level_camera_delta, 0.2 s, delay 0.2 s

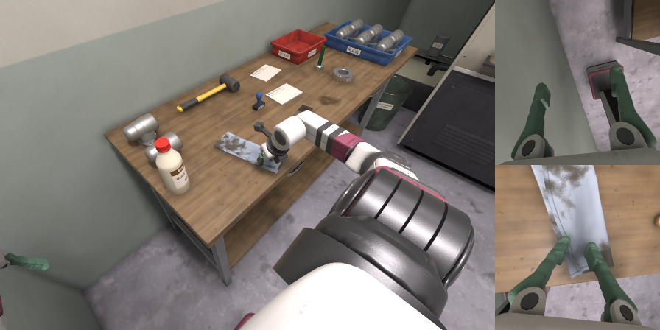R 64 596 526, -21 91 37, 87 0 48, 26. L -516 559 123, 0 100 0, 69 0 72, 100. Camera 626, 0 77 64, 100 0 0

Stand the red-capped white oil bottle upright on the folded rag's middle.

R499497457500500500500 L500499499500500500500
